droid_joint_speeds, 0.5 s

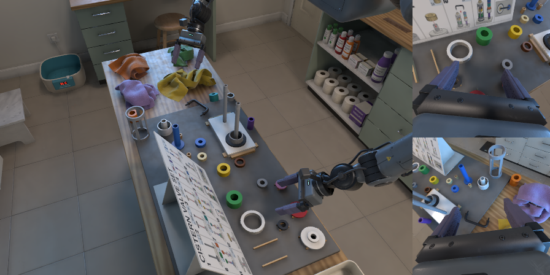R joints 46 74 -83 115 -15 -9 -115, 464 -245 1001, 51 52 -68, 71 -71 0, 94. L joints 37 77 -108 100 22 0 -118, 359 377 867, 62 -39 -68, -53 -85 0, 93. Torso joints 651. Base. Camera 741 789 1697, -22 -65 -73, -94 35 -2

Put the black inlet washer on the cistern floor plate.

[0.00, 0.00, 0.00, 0.00, 0.00, 0.00, 0.00, 0.00, -0.06, 0.00, 0.04, -0.32, 0.05, 0.25, 0.15, 0.01, 0.000, 0.000, 0.000, 0.000]
